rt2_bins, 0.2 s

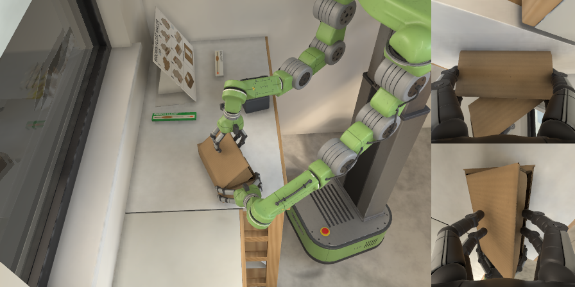R 564 -35 130, 17 1 -99, -98 -7 -17, 64, tips 19 -40 147, 18 40 146, -18 40 147, -18 -39 147. L 574 104 49, 1 -85 -53, 100 2 0, 126, tips 19 79 142, 18 -78 143, -18 -76 143, -18 80 142. Base. Camera 827 910 1302, -15 -63 -76, -95 31 -8

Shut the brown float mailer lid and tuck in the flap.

0 126 128 117 128 128 128 133 128 128 128 128 128 128 128 128 128 128 128 128 128 128 128 128 128 128 0 128 128 128 128 128 128 128 128 128 128 128 128 128 128 128
